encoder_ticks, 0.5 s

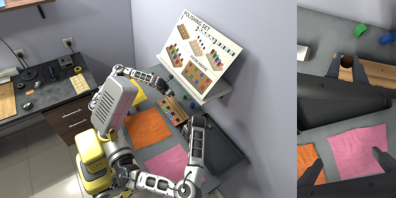R joints 132 48 -109 101 -61 98 -130, 408 -225 968, 0 0 -100, 0 -100 0, 110. L joints 99 44 -92 100 -113 74 -119, 571 184 868, 57 0 -82, 0 -100 1, 24. Torso joints 237. Base. Camera 11 -500 1881, 30 55 -78, 88 -48 -1
3550,2596,804,3197,1355,3160,571,110,3170,2545,998,3187,761,2885,690,24,237,0,0,2048

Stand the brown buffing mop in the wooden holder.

3550,2596,804,3197,1355,3160,571,110,3160,2548,993,3192,750,2876,697,21,237,0,0,2048
